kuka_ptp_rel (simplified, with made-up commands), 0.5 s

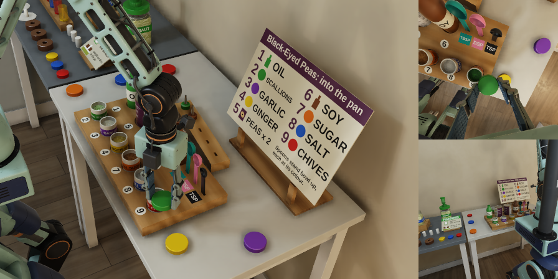R joints 13 24 -28 122 18 38 -88, 351 -244 113, 1 -1 -100, 57 -82 1, 52. Torso joints 353. Base. Camera 21 -940 951, 41 64 -65, 86 -50 5

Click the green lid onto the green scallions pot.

PTP_REL {A1 -18.42, A2 -7.66, A3 0.22, A4 10.19, A5 -4.75, A6 -4.05, A7 20.79}
GRIP(40.5)
